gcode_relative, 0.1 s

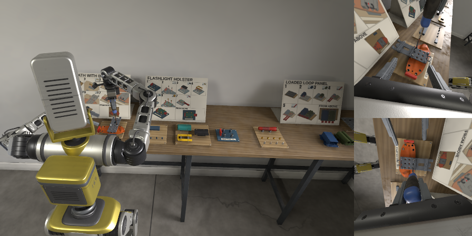R 499 -7 182, 0 0 -100, 94 33 0, 29. L 477 104 87, 23 -79 -57, -96 -28 0, 80. Base. Camera -571 -389 916, 80 0 -60, 3 -100 4

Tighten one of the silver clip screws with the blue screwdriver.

T1 G91 G1 X-0.1 Y0.6 Z0.0 A-0.1 B0.0 C-12.0 S20.2
